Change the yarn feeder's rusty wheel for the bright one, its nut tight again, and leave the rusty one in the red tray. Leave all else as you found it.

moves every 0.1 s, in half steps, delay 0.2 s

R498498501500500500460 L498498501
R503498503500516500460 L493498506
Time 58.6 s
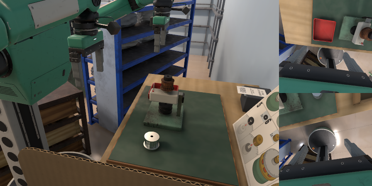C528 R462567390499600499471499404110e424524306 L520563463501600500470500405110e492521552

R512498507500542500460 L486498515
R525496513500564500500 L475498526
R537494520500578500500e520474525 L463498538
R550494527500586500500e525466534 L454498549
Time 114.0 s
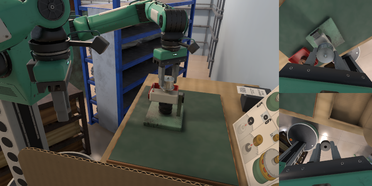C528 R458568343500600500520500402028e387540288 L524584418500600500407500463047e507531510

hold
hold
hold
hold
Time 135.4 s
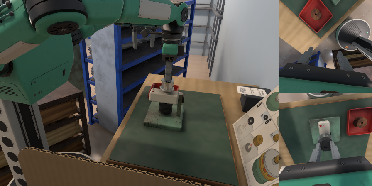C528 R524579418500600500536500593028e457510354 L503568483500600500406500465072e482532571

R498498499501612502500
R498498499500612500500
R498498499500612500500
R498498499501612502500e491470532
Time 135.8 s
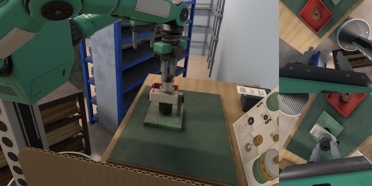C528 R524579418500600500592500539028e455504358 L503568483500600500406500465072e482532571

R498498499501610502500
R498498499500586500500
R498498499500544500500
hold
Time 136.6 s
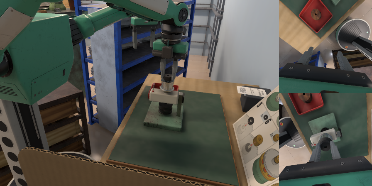C528 R524579418500600500592500462032e452497365 L503568483500600500406500465072e482532571

hold
R498498499500492500500
R497498497500456500500
R497498497500416500500
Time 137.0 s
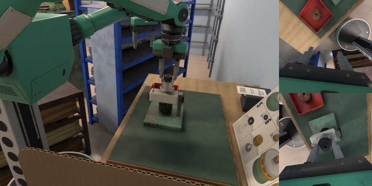C528 R524579418500600500593500463039e452497365 L503568483500600500406500465072e482532571

R497500497500394500500
R498498499499390498500
R498498499499388498500
R496498499499388498500
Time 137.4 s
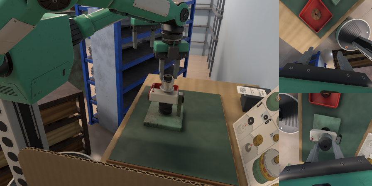C528 R524579418500600500596500530039e454503359 L503568483500600500406500465072e482532571

R498498499502388499500e514532483
R497498497500390500500
R497498497499390498500
R498498499499388498500
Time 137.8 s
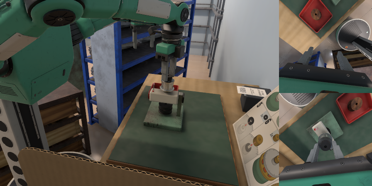C528 R524579418500600500545500589039e457509355 L503568483500600500406500465072e482532571

R498500499499388498500
R498500499502388499500
R498498499500388500500
R498498499499390498500e509524495
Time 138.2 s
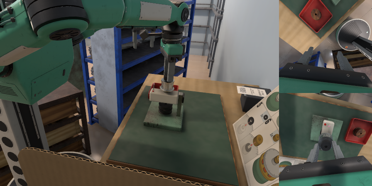C528 R524579418500600500467500595039e459516351 L503568483500600500406500465072e482532571

R498498499499390498500
R495498497500388500500
R497498497500388500500
R498500499502388499500
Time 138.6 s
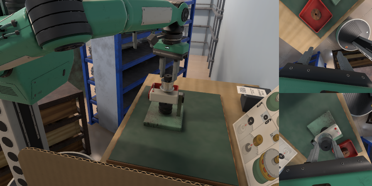C528 R524579418500600499410500543039e460521350 L503568483500600500406500465072e482532571

R498500499501390498500e508522498
R498498499499390498500
R498496499499388498500
R498498499500388500500
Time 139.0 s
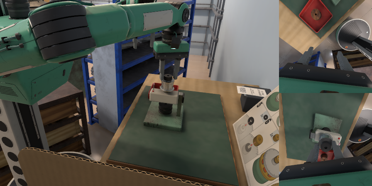C528 R524579418500600500406500466039e461525348 L503568483500600500406500465072e482532571

R497500497500388500500
R498500499499388498500e507516502
R498498499499388498500
R496498499499396498500
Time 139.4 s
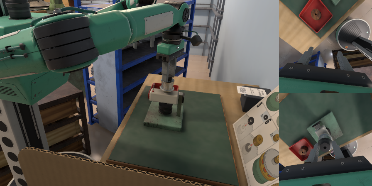C528 R524579418500600500460500408039e463529348 L503568483500600500406500465072e482532571

R498498499500434500500
R498498499500474500500
hold
hold
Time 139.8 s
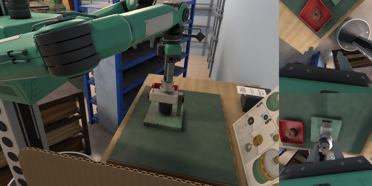C528 R524579418500600500508500400039e463531347 L503568483500600500406500465072e482532571

R498498499500500500461
hold
hold
hold
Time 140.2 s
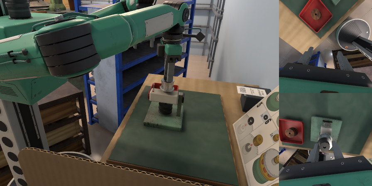C528 R524579419500600500509500400028e463531348 L503568483500600500406500465072e482532571

R498498494500508500500
R498498494500546500500
R498498494500586500500
R496498495500608500500e497484503
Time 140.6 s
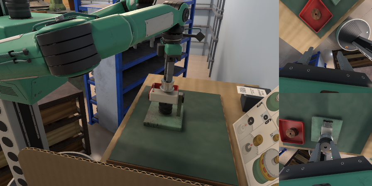C528 R524579419500600500497500400028e463531348 L503568483500600500406500465072e482532571

R496498495500612500500
R496498495501614502500
R496498495501614502500e495480506
R498498494501614502500
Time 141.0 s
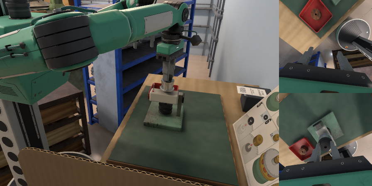C528 R524579419500600500428500431028e462528348 L503568483500600500406500465072e482532571

R499498496501614502500
R499498496501614502500
R499498496501614502500
R499498496501614502500e495476512
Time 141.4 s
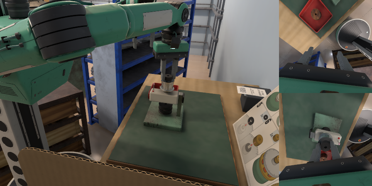C528 R524579418500600500400500504028e461524349 L503568483500600500406500465072e482532571

R499498496499614502500
R499498496501612502500
R499498496501612502500
R499498496501614502500
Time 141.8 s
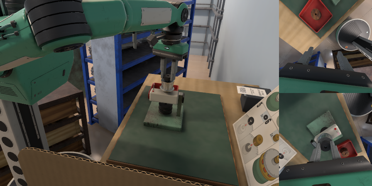C528 R524579418500600500433500574028e459518350 L503568483500600500406500465072e482532571

R499498496501614502500e494472516
R499498496501614502500
R499498496501614502500
R499498496501614502500
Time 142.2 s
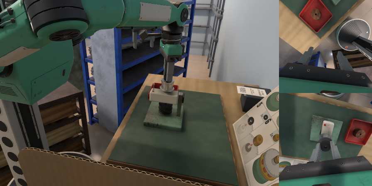C528 R524579418500600500506500600028e458513353 L503568483500600500406500465072e482532571

R499498496500614500500
R499498496500614500500e490470524
R499498496501614502500
R499498496501612502500
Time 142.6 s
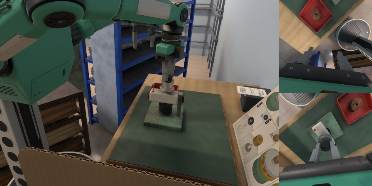C528 R524580418500600500576500565028e456507356 L503568483500600500406500465072e482532571

R499498496501612502500
R499498496501614502500
R498498499499606502500
R497498497499570502500
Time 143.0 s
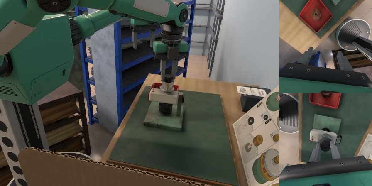C528 R524580418500600501600500491028e453501361 L503568483500600500406500465072e482532571

hold
R497498497
hold
R497498497500500500511
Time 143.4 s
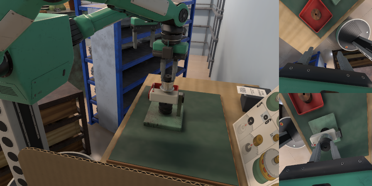C528 R524580418500600500592500462028e452498363 L503568483500600500406500465072e482532571

hold
hold
hold
R498498501500494500500
R498498501500460500500
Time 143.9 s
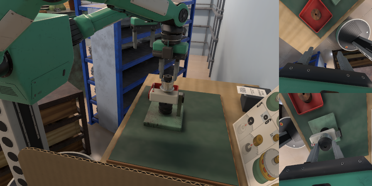C528 R524580418500600500592500462039e452498363 L503568483500600500406500465072e482532571

R498498499500422500500
R497498497500400500500e513528479
R497498497499396498500
R498498499499396498500
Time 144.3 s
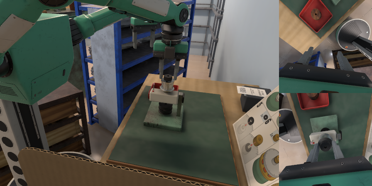C528 R524579418500600500600500497039e454502360 L503568483500600500406500465072e482532571

R496500499499398498500
R497498497500398500500
R497498497500396500500
R498498499501396498500
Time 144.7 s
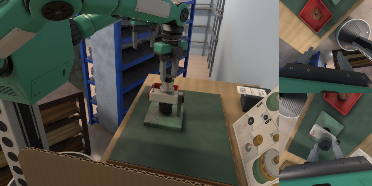C528 R524580418500600500575500566039e456508356 L503568483500600500406500465072e482532571

R498498499501396498500
R498498499499398498500e510526491
R498498499499398498500
R498498499500396500500
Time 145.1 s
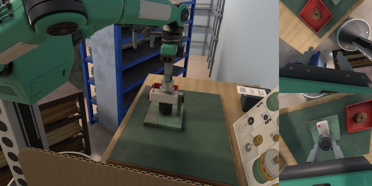C528 R524579418500600500511500599039e458514352 L503568483500600500406500465072e482532571

R497498497500402500500
R498498499500438500500
hold
R496498499500496500500
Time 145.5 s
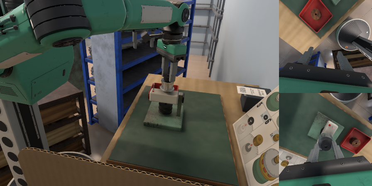C528 R524579418500600500444500583039e460518350 L503568483500600500406500465072e482532571

hold
hold
R498498499502500499461
hold
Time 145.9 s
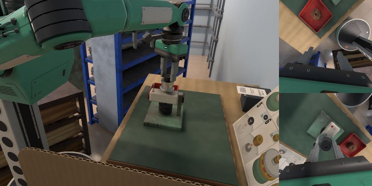C528 R524579418500600500441500581039e460518350 L503568483500600500406500465072e482532571

R498498499
hold
R499498496499508498500
R499498496500544500500e498486509
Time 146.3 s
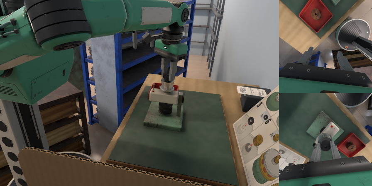C528 R524579418499600500441499580028e460519350 L503568483500600500406500465072e482532571

R499498496500582500500
R499498496498602501500
R499498496498606501500
R499498496500608500500
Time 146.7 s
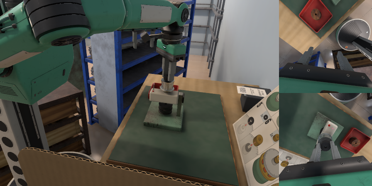C528 R524579418500600501474500597028e458515352 L503568483500600500406500465072e482532571

R499498496501608502500e494474521
R499498496499608502500
R499498496499608502500
R499500496498608501500
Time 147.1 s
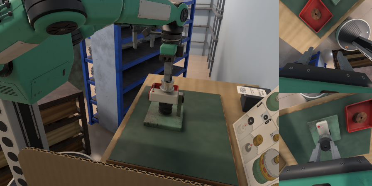C528 R524579418500600501548500588028e456509355 L503568483500600500406500465072e482532571

R499500496498606501500
R499500496499606502500
R499500498501608502500
R498500499499608502500e490470534
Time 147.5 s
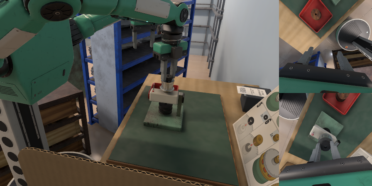C528 R524579418500600500595500531028e454504358 L503568483500600500406500465072e482532571

R498500499499600502500
R498500499501566502500
hold
hold
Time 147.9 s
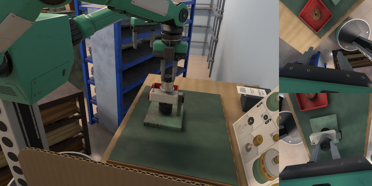C528 R524579418500600500592500461028e452498364 L503568483500600500406500465072e482532571

hold
R498500499500500500511
hold
R498498499
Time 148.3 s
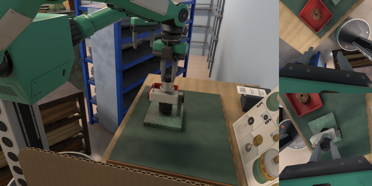C528 R524580418500600500590500456036e452498364 L503568483500600500406500465072e482532571

hold
R498496499500476500500
R498498499500434500500
R497500497500400500500
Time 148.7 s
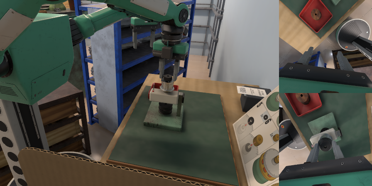C528 R524579418500600500592500462039e452498364 L503568483500600500406500465072e482532571

R497498497499390498500
R497498497499388498500
R496498499499388498500
R498498499499388498500
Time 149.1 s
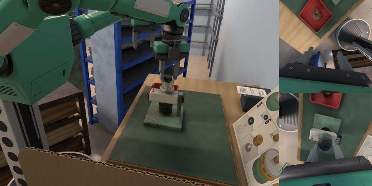C528 R524580418500600500594500535039e455505358 L503568483500600500406500465072e482532571

R498498499499388498500e512530486
R497498497500388500500
R497498497500388500500
R498500499502388499500
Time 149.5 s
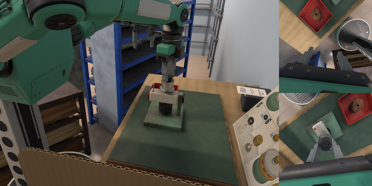C528 R524579418500600500540500592039e457511354 L503568483500600500406500465072e482532571

R498498499501388498500
R498498499499388498500e508524493
R498498499499388498500
R498498499499412498500
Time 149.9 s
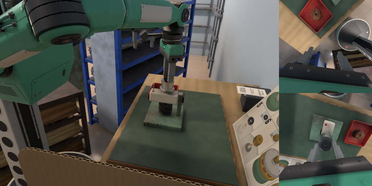C528 R524580418500600500462500592039e459517351 L503568483500600500406500465072e482532571

R497498497500456500500
R497500497500488500500
R498498499
hold
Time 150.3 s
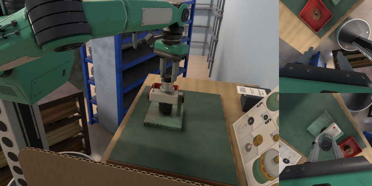C528 R524580418500600500429500570039e460519350 L503568483500600500406500465072e482532571

R498498499500500500461
hold
R499498496
hold
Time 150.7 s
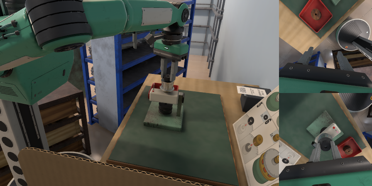C528 R524580418500600500429500570029e460519350 L503568483500600500406500465072e482532571

R499498496500524500500
R499498496500568500500
R499498498500600500500
R499498498500612500500e494474514
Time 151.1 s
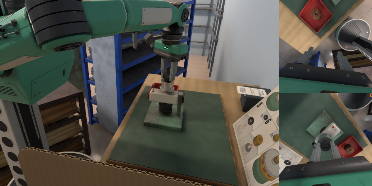C528 R524580418500600500444500583028e459518350 L503568483500600500406500465072e482532571

R499498498500614500500
R499498498501614502500
R499498498501614502500
R499498498501614502500e492470521
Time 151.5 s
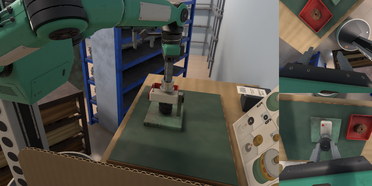C528 R524580418500600500520500598028e458513353 L503568483500600500406500465072e482532571

R499498498500614500500
R498498499500614500500
R498498499500614500500
R498498499501612502500
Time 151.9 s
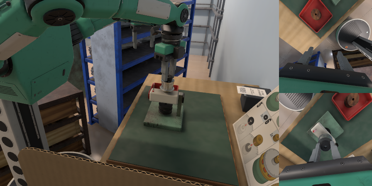C528 R524580418500600500584500553028e456506357 L503568483500600500406500465072e482532571

R498500499501612502500
R498500499501612502500
R498500499501590502500e491476532
R496498499500546500500
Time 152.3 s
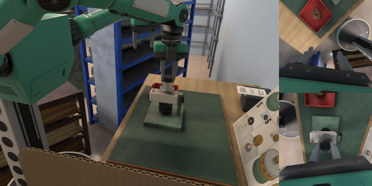C528 R524580418500600500597500477028e453500361 L503568483500600500406500465072e482532571

hold
R496498499500504500500
hold
R496498499500514500500
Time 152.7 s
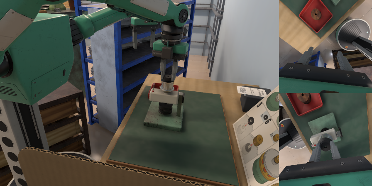C528 R524580418500600500591500459028e452498364 L503568483500600500406500465072e482532571

R496498499500534500500
R496498499501538502500
R496498499501524502500
hold
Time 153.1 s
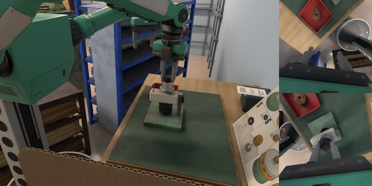C528 R524580418500600500584500445029e451497365 L503568483500600500406500465072e482532571

R496498499500504500500
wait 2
R496498499500502500540
R496498499500502500540
R496498499500502500540
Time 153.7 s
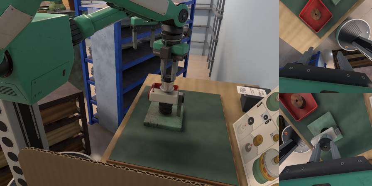C528 R524580418500600500582500442029e451496366 L503568483500600500406500465072e482532571

R498498499500502500526
hold
hold
R498492499
